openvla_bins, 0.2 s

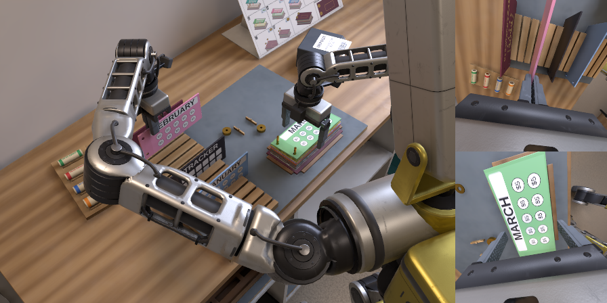R 195 -50 1178, 3 64 76, 72 52 -47, 102. L -172 -54 1043, 4 64 77, 72 52 -47, 3. Base. Camera 956, -5 -64 -77

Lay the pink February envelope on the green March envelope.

128 128 128 128 128 128 252 128 128 128 128 128 128 0 128 128 128
